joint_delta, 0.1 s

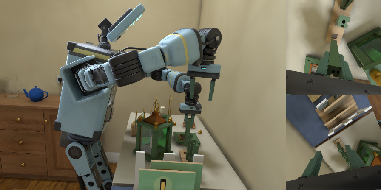R joints 126 57 -92 84 101 -109 140, 476 -400 445, 1 0 -100, -93 36 -1, 56. L joints 100 -4 -101 57 -86 81 -27, 521 -53 196, 0 1 -100, -100 -4 0, 22. Torso joints 502. Base. Camera 268 -1157 622, -1 97 -24, 100 2 5

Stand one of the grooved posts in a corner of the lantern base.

R502501501501500499501500 L534585490604519500573478
